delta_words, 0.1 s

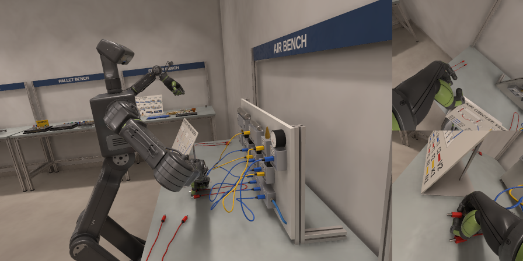R -65 559 988, -22 97 10, 30 -3 95, 9, tips 18 29 106, 18 62 108, 6 44 74, -10 40 66, -21 39 60. L -113 144 1549, 41 72 -56, -48 -35 -80, 14, tips 17 -27 106, 17 -67 107, 7 -44 74, -10 -41 65, -21 -39 60. Base. Camera 554, -3 25 97, 99 11 0

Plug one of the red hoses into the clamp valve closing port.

R up 2 tipaway 0 close 5t499503501i501495500m500500500r500500500l500500500 L right 0 tipaway 0 open 1t500500500i500500500m500500500r500500499l501500500 B500500500
